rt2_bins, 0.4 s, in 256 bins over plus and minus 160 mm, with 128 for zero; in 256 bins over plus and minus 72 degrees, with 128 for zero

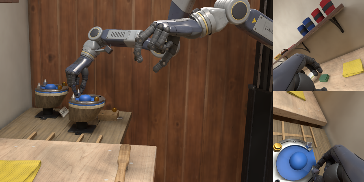R 444 -478 143, 0 -1 -100, 95 32 0, 2, tips 12 33 124, 16 58 125, 7 44 69, -10 40 61, -21 40 55. L 453 168 361, 50 -7 -87, -86 7 -50, 36, tips 15 -21 125, 24 -72 125, 6 -72 125, -10 -40 66, -21 -39 59. Base. Camera 847 976 501, -40 -89 -23, -91 41 2

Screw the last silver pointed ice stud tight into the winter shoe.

0 128 129 128 128 128 54 255 129 129 128 128 128 128 128 128 126 128 129 125 128 129 126 128 128 128 128 128 128 160 128 128 128 128 128 128 128 128 128 128 128 128 128 128 128 128 128 128
